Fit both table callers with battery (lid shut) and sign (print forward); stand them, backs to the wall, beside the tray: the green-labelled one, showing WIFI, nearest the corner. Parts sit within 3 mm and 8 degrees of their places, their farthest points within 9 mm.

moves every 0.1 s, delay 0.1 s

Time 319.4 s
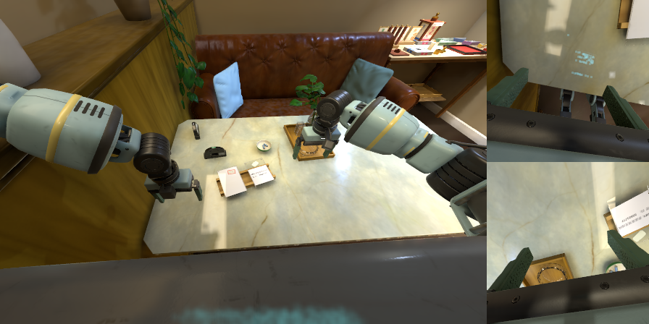C550 R568621358500600500400499493110e615568296 L454624314500600499600500506110e402516291 E496550

hold
B501500497
B502500489
B504500478
B505500468
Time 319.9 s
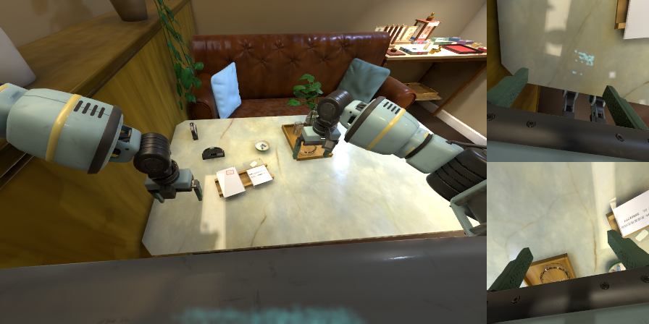C550 R568621358500600500400500493110e615568297 L454624314500600499600500506110e403516291 E496550

B507499458
B509499448
B511499440
B512499433
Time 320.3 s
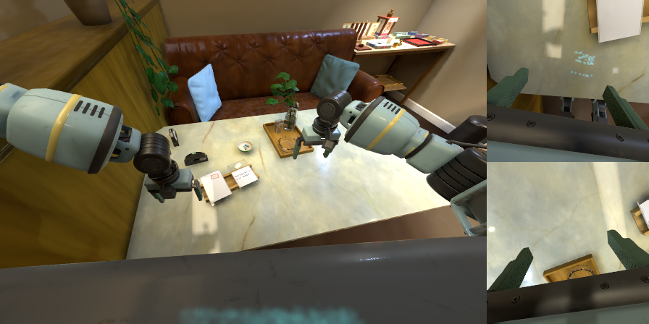C550 R568621358500600500400500494110e615568297 L454624314500600499600500506110e402516291 E496550

B512499427
B513499423
B514499421
B514499420
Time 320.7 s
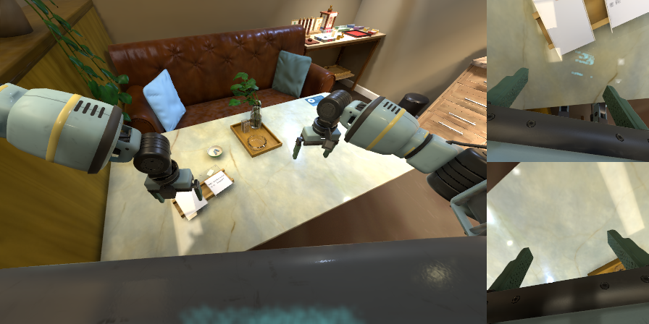C550 R568621358499600500400499494110e615568297 L454624314500600499600500506110e402516291 E496550

B514498421
B513498423
B513499426
B512499430
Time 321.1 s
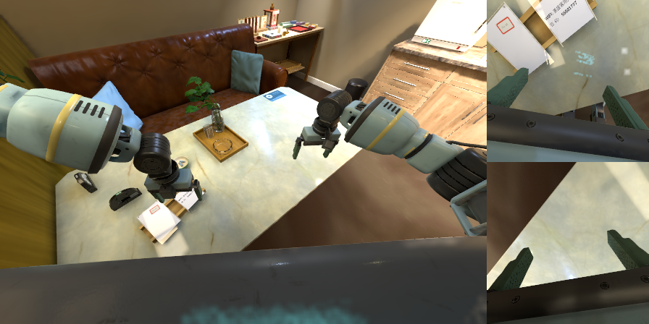C550 R568621357499600500400499493110e615568296 L454624313499600499600501506110e402516291 E496550

B511499437
B509499445
B508500454
B506500463
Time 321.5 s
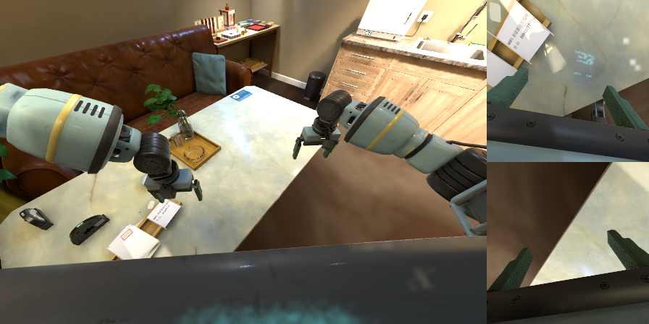C550 R568621357499600500400499493110e615568296 L454624313499600499600501506110e402516291 E496550

B505500473
B503500484
hold
hold
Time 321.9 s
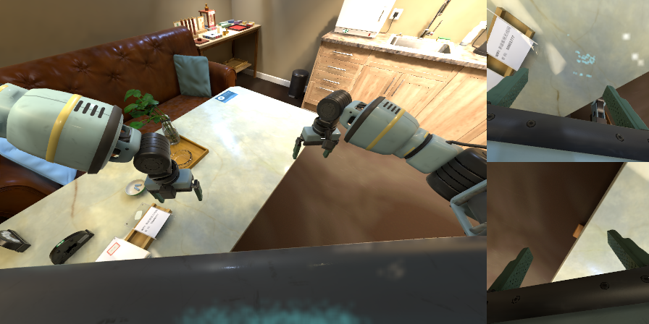C550 R568621357499600500400499493110e615568296 L454624313499600499600501506110e402516291 E496550

hold
hold
hold
hold
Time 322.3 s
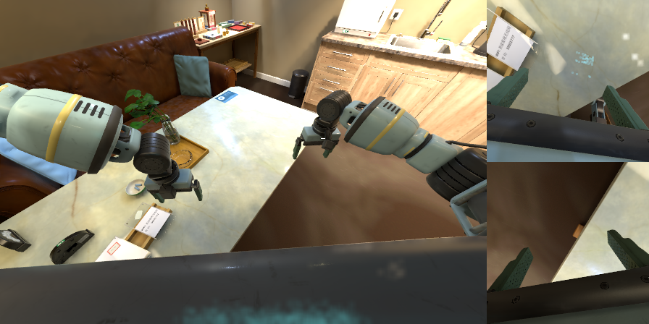C550 R568621357500600500400500493110e615568296 L454624314500600499600500506110e402516291 E496550

R500499500 L500499500
R500498500
Re502504502 L500499500e497502500
Re504508503 Le496504500
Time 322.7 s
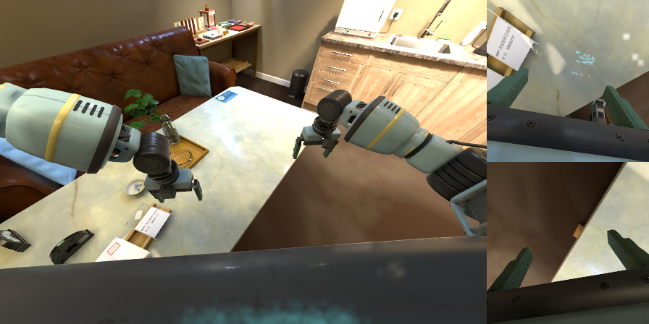C550 R568620357499600500400499493110e615567296 L454623313500600499600500506110e402516290 E496550

Re505510504 Le495505500
R500495501e505508504 L500496501e494504498
Re504511504 L500498500e493506498
Re504513505 Le493508497
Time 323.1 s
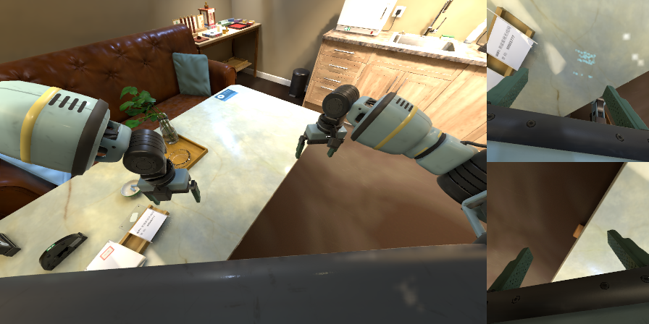C550 R568614352500600500400500493110e618565293 L455616308500600499600500506110e400512285 E496550

Re504514505 Le493509497
Re503515506 Le492511496
Re503515506 Le492511494
Re502516506 Le492513494
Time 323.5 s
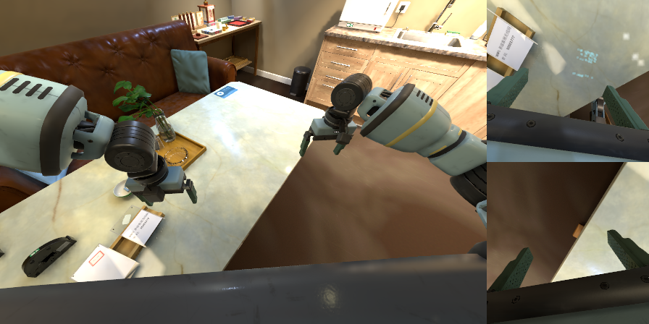C550 R569604347500600500400500494110e619562290 L455607303500600499600500506110e397507278 E496550

Re501515506 Le492513494
Re501514505 L500499500e493513494
Re500514505 Le494513494
R499500500e500514505 Le495513494
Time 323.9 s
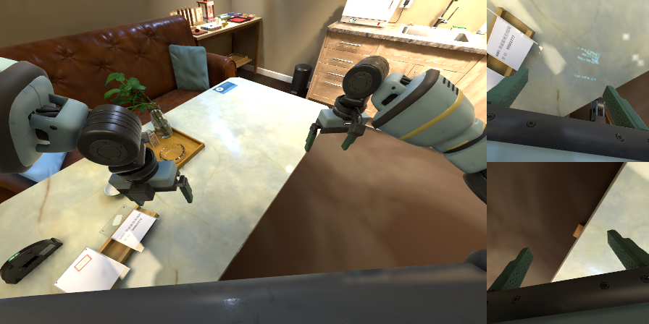C550 R569594343500600500400500494110e620559288 L455596299500600499600500506110e394503272 E496550

R499500500e500514505 Le495513494
Re499513505 L500500499e495514494
R500500500e499512505 Le496513494
Re499512505 L500501500e496513494
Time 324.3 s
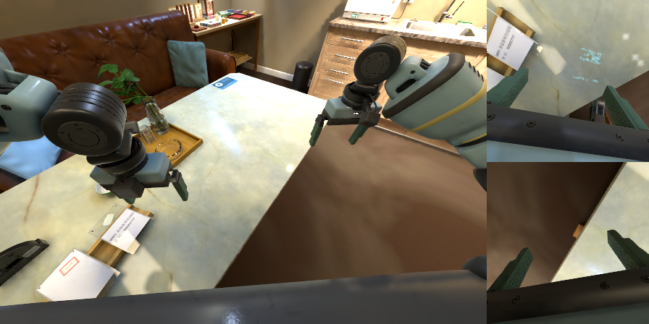C550 R569585340500600500400500493110e620555288 L455587296499600499600501506110e392499266 E496550

R500501500e499513505 Le497514494
Re498513505 Le496516494
Re498513506 Le494519496
R500500500e499510504 Le493520498
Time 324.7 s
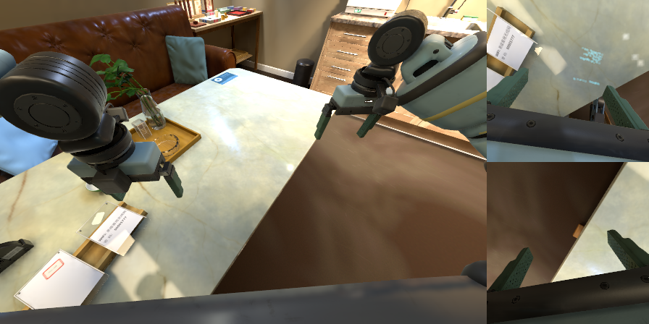C550 R569575337500600500400500493110e619551288 L456578294499600499600501506110e391497261 E496550

Re500505503 Le494517500
Re501502502 L500501499e495514500
Le496512500
R500501500
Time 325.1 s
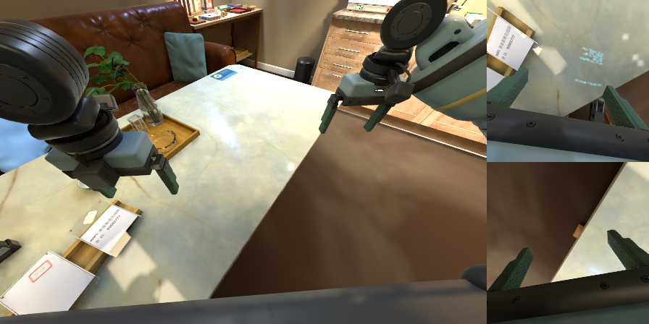C550 R569570336500600500400500493110e620548287 L456573292499600499600501506110e388498260 E496550

R500501500
R500501500e501499500 Le499504501
hold
hold
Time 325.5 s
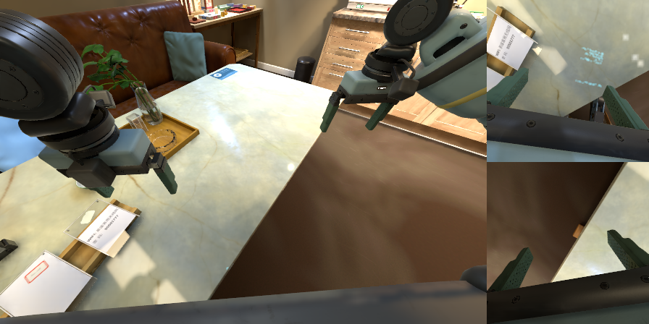C550 R569569336500600500400500493110e620546287 L456572292499600499600501506110e388498260 E496550

hold
hold
E503499
E518496
E544489
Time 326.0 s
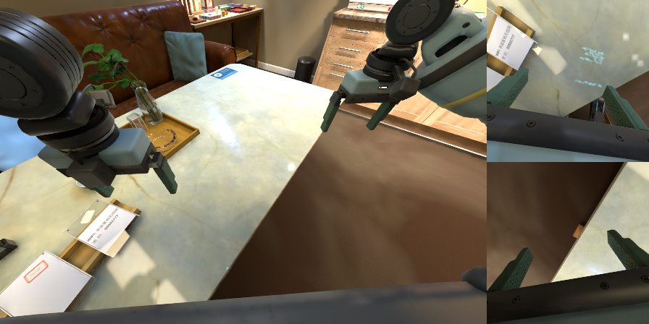C550 R571569334500600500400500495110e621547285 L457572292499600499600501504110e389498262 E497550

E577481
E608473
E633467
E650463
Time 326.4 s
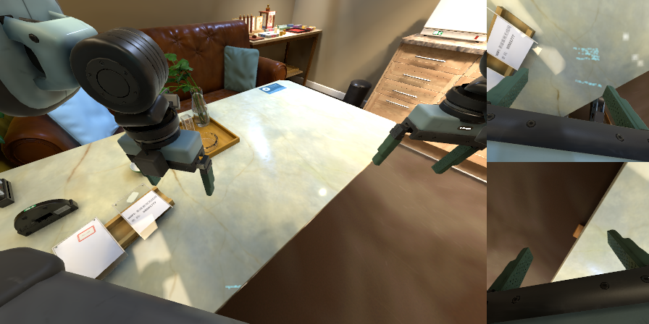C544 R605571300500600500406500534110e631548235 L483573305499600500594501465110e408500303 E520544

E658461
E656462
E645464
E625469
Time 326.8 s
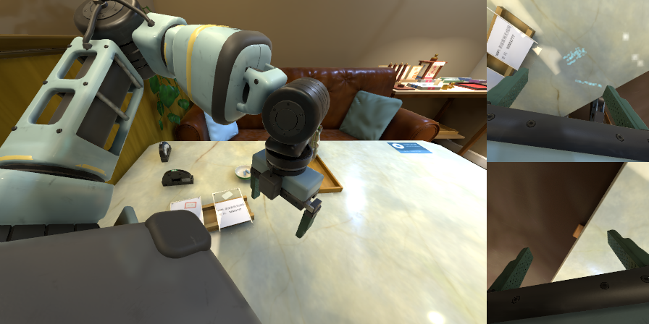C535 R624574222500600500448500585110e605551154 L532576301499600500552501414110e472503346 E558535

E597476
E563485
hold
hold
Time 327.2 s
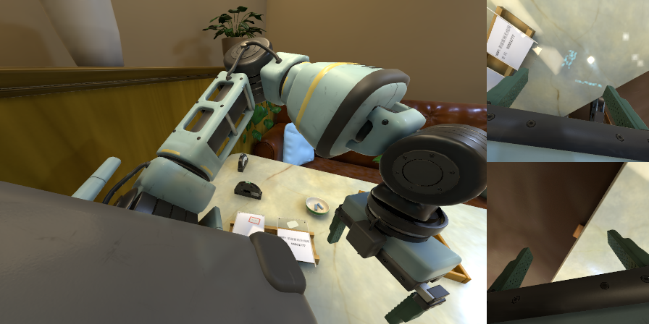C530 R614575182500600500479500598110e573553124 L554578288499600501520501402110e513504350 E578530

hold
hold
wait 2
L500500501
L500501507e498509508
